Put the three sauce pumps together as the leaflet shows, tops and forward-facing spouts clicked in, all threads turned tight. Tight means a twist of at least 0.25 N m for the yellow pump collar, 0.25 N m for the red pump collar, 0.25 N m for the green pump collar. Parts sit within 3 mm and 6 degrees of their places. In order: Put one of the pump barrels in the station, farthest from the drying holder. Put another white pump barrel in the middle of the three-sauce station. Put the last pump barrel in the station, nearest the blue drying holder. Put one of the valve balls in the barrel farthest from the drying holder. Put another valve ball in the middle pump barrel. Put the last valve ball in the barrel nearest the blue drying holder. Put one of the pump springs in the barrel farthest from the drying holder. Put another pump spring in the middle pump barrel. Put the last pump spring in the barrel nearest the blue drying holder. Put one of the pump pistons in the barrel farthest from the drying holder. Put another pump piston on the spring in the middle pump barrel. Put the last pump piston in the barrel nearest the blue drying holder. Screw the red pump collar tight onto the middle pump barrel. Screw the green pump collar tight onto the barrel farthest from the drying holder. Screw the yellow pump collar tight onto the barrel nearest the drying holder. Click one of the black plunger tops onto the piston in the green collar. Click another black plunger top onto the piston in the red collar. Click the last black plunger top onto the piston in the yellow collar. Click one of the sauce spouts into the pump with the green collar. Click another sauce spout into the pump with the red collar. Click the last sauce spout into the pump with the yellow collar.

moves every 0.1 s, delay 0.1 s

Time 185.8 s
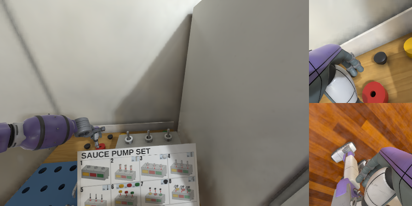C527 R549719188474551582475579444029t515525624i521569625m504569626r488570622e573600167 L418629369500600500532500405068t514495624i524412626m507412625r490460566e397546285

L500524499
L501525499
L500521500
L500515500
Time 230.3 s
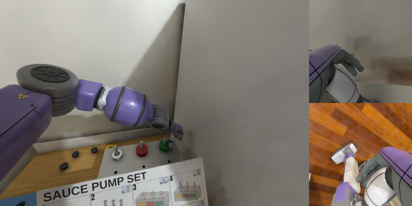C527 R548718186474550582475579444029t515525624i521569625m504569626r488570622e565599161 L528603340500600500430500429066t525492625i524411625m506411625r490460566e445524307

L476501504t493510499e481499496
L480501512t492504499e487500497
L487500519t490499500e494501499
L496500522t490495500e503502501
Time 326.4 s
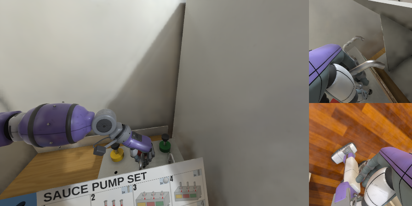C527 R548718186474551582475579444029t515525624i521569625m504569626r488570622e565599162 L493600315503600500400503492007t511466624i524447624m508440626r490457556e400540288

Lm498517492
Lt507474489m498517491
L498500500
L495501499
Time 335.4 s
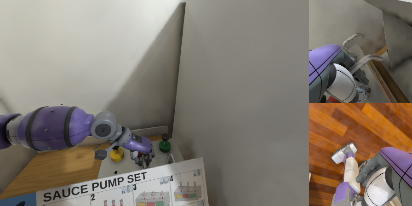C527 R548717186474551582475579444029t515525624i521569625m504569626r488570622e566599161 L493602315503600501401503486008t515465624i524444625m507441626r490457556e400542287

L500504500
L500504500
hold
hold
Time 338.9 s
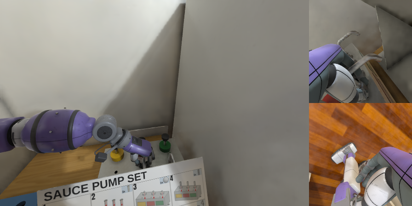C527 R548718186474550582475579444029t515525624i521569625m504569626r488570622e566599162 L493605315504600501400504491008t515466624i523444625m506441625r490457556e400543288

L499500502t500501500
Lt500501500i499498500m500498500
L500499501t500502500i499498500m500498500
L500495501t500505500i500493500m500494500r500501502
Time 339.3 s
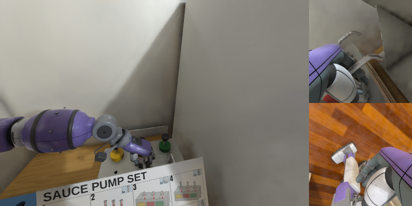C527 R548717186474550582475579444029t515525624i521569625m504569626r488570622e566599161 L493605315504600501401504491013t515468624i524441626m506439626r490457556e400543288

L500490501t500509500i500489500m500492500r500501505
L500481500t500506500i500490499r500501505
L500471499i500495500r500501506e498486498
L500461499r500501505
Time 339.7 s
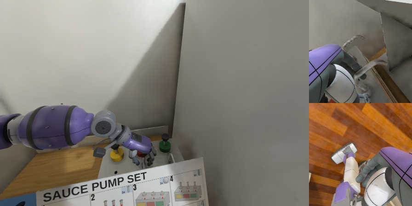C527 R548717186474551582475579444029t515525624i521569625m504569626r488570622e566599161 L493599315504600501401504491029t515475624i523431625m506431626r490458560e399542287

L500458500i500501500r500501504
L500458500r500501503
L500462500
L500469500r500500501
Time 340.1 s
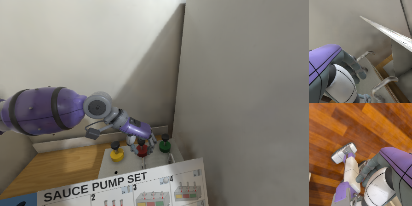C527 R548718186474550582475579444029t515525624i521569625m504569626r488570622e565599162 L493583315504600501401504491030t515476624i523431625m506431626r490460566e399536286

L500476500
L500484500e500490500
L500490500e501492500
hold
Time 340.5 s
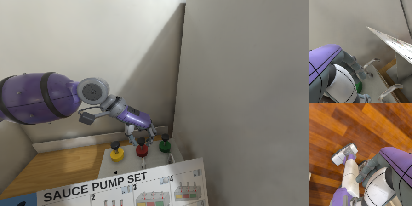C527 R548718186474551582475579444029t515525624i521569625m504569626r488570622e565599162 L493573315504600501401504491030t515476624i523431625m506431626r490460566e399532286

hold
hold
B499498505
L500500500 B497493519
B493486537
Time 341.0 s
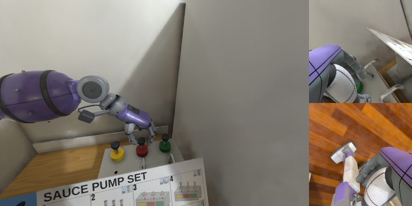C527 R548718186474551582475579444029t515525624i521569625m504569626r488570622e566599161 L493573315504600501401504491030t515476624i523431625m506431626r490460566e399531286

B491480552
B490477559
B491478556
B492483544
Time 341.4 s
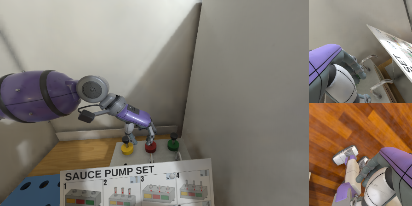C527 R548718186474551582475579444029t515525624i521569625m504569626r488570622e565599162 L493572315504600501401504491030t515476624i523431625m506431626r490460566e399531287

B495490526
hold
hold
hold
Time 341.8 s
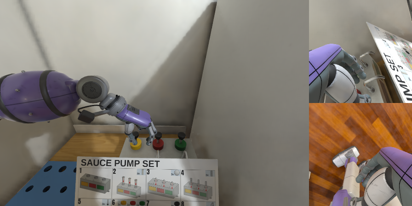C527 R548718186473550582475579444029t515525624i521569625m504569626r488570622e565599162 L493572315504600501401504491030t515476624i523431625m506431626r490460566e399531287

hold
hold
hold
hold
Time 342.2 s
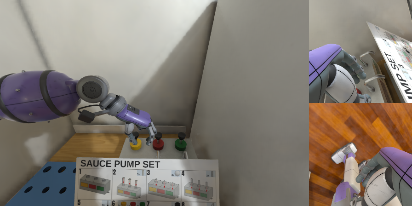C527 R548718186474550582475579444029t515525624i521569625m504569626r488570622e565599162 L493573315504600501401504491030t515476624i523431625m506431626r490460566e399531286

L495500500i500499500m501501499
L488499500t501496500i500501500m500503499r500500499
L476498501t500499500m500501500r500500499
L466497501501501500500t500496500m500502500
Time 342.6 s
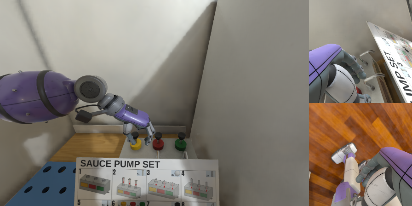C527 R548718186474551582475579444029t515525624i521569625m504569626r488570622e565599161 L491572315504600501401504491028t515475624i523431625m506432625r490460566e397532285

L455496501t500501500m500499500r500500501
L449496500501500501500r500500501
L446496499501500501500
L444497497501501501500
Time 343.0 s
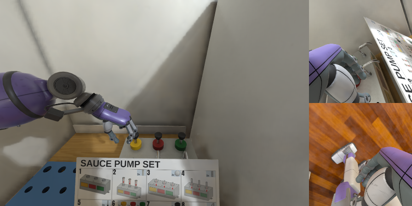C527 R548718186474550582475579444029t515525624i521569625m504569626r488570622e565599161 L474571316504600502400504491026t515473624i523432625m506432625r490460566e388535273

L446499495501501501500
L447500494501501502500
L450502492501501502500
L455505489501501501500
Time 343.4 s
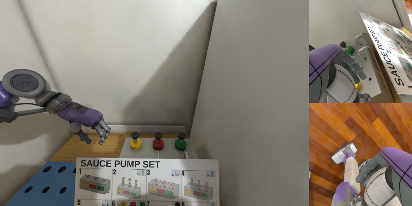C527 R548718186474550582475579444029t515525624i521569625m504569626r488570622e565599161 L451570315503600504400504492027t515474624i523432625m506432625r490460566e380538258

L461508487502501501500
L467511485e494509471
Re503500498 L474517483501501501500e496510472
L480522481501501501500e497509472
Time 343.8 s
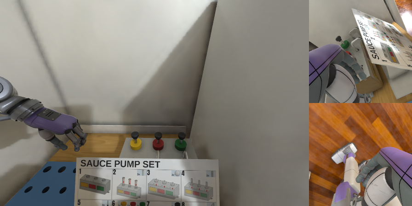C527 R548717186474551582475579444029t515525624i521569625m504569626r488570622e566598161 L434573310502600507400503494027t515474624i523432625m506432625r490460566e377540244

Re500500501 L485529480502501501500e498507470
L490536480e499505472
L495544481501500501500e500504476
L499550484501500501500e500503482
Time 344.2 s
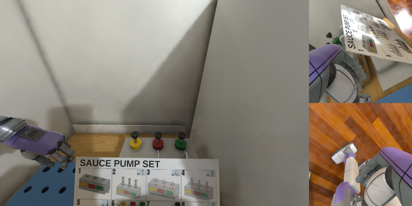C527 R548717186474550582475579444029t515525624i521569625m504569626r488570622e566598161 L427584302502600509400502495027t515474624i523432625m506432625r490460566e376543232

L501554487e500502489
L501553491e500501497
Re498500501 L501553494e500501505
L502552494e500500510
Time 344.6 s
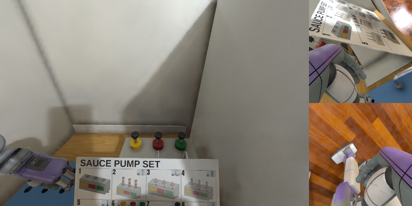C527 R548717186474550582475579444029t515525624i521569625m504569626r488570622e566598161 L427606296501600510400501495027t515474624i523432625m506432625r490460566e376544227

L507543490e501499509
L510536483e500500504
L509525481501501500500e499500497
Re501500500 L505518481e500501493
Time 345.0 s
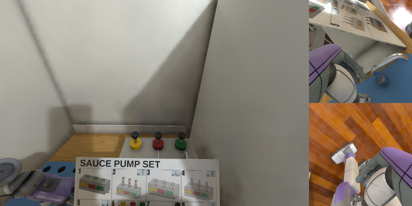C527 R548717186474551582475579444029t515525624i521569625m504569626r488570622e566598161 L429625292501600510400501495027t515474624i523432625m506432625r490460566e376544230

L501512485
L500507490
hold
hold
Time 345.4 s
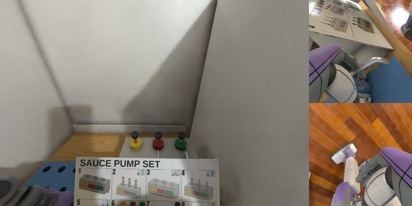C527 R548717186474551582475579444029t515525624i521569625m504569626r488570622e566598161 L430631286501599511400501496027t515474624i523432625m506432625r490460566e376544228

L500500500
hold
Lt500498500i500502500m500502500
Lt500496500i500504500m500505500
Lt500496500
Lt500496500i500504500m500505500
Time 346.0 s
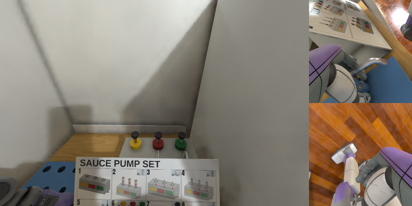C527 R548717186474551582475579444029t515525624i521569625m504569626r488570622e566598161 L430631285501599511400501496022t515472624i523435625m506435625r490460566e376544228

Lt500496500i500504500m500505500
Li500504500m500505500
Lt500496500i500504500m500505500
Lt500496500i500504500m501500500
